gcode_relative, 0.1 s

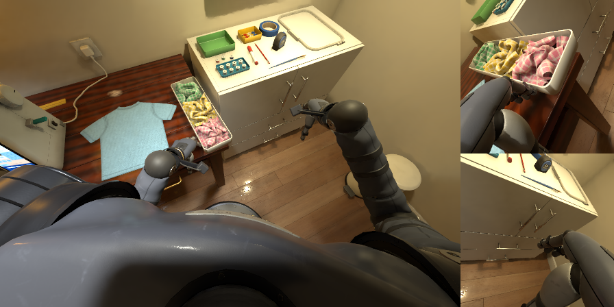R 493 -186 331, 7 0 -100, 100 0 7, 96, tips 15 -12 123, 21 106 124, 4 106 125, -13 107 122, -28 104 102. L 324 196 234, 1 0 -100, -100 0 -1, 96, tips 15 12 123, 21 -106 124, 4 -106 125, -13 -107 122, -28 -104 102. Base. Camera 109 11 802, 41 8 -91, 19 -98 0

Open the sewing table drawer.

M100 (base) -0.2 0.0 -0.4
